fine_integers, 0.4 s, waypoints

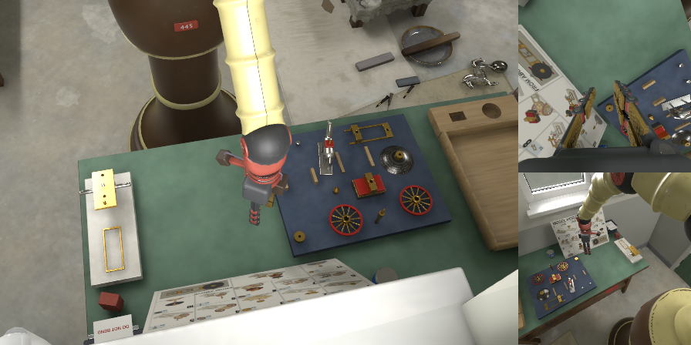R 721 58 132, 0 0 -100, -81 58 0, 38. Camera 1151 -96 1126, -46 16 -88, 26 97 4
72125,5800,13171,14349,-27904,-40,3846

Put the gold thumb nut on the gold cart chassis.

76519,14392,9271,17911,-25848,-22,3848
